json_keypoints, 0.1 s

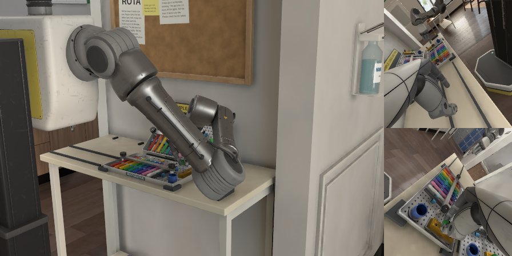R 454 -145 64, 26 0 -96, 0 100 0, 1, tips 16 37 134, 17 61 136, 7 48 70, -11 45 62. L 407 410 117, 0 0 -100, -2 100 0, 26, tips 14 -21 134, 16 -80 136, 7 -47 81, -11 -43 71. Camera -645 -1021 545, 77 59 -25, 60 -80 -1
{"right": {"points": [422.5, -145.3, 179.7, 454.3, -155.7, 63.9, 454.2, -134.4, 64.0], "thumb": [16.3, 37.1, 134.4], "index": [17.2, 60.8, 136.0], "middle": [7.2, 48.4, 69.6], "ring": [-11.5, 45.4, 62.0]}, "left": {"points": [407.7, 409.7, 236.5, 407.0, 432.7, 116.5, 407.9, 386.5, 116.5], "thumb": [13.7, -21.1, 134.3], "index": [16.4, -79.9, 135.6], "middle": [6.9, -47.1, 80.5], "ring": [-10.6, -43.5, 71.5]}}

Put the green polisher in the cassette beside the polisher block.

{"right": {"points": [421.8, -145.0, 176.9, 453.6, -154.8, 61.2, 453.5, -134.8, 61.2], "thumb": [16.3, 44.3, 132.4], "index": [18.2, 53.8, 133.7], "middle": [7.1, 48.3, 69.4], "ring": [-11.5, 45.5, 62.0]}, "left": {"points": [407.9, 409.8, 236.4, 407.2, 432.7, 116.4, 408.1, 386.8, 116.4], "thumb": [14.0, -20.9, 134.3], "index": [15.5, -79.6, 135.3], "middle": [6.9, -47.0, 80.5], "ring": [-10.5, -43.6, 71.5]}}
